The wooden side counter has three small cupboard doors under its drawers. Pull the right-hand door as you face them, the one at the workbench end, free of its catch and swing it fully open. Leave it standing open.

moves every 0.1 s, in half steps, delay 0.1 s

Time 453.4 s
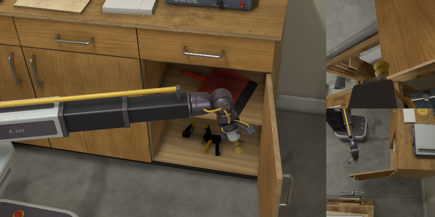C542 R542814546528594480557500582040e504769555

R496494501
hold
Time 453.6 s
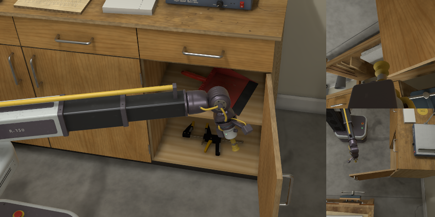C542 R541813547528594480557500582040e502768555

hold
hold
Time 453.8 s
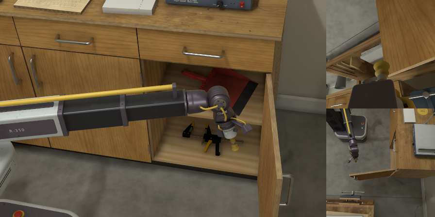C542 R541812547528594480557500582040e502768555

hold
hold
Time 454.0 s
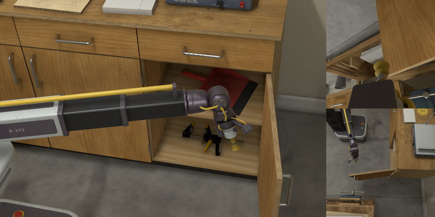C542 R541812547528594480557500582040e502768555

hold
hold
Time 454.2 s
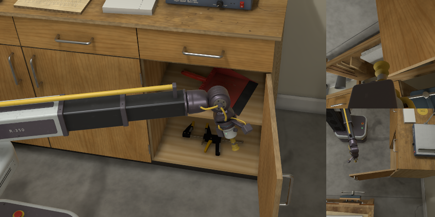C542 R541812547528594480557500582040e502768555

hold
hold
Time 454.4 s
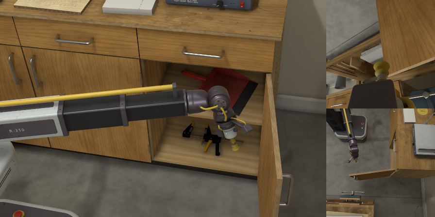C542 R541812547528594480557500582040e502768555

done
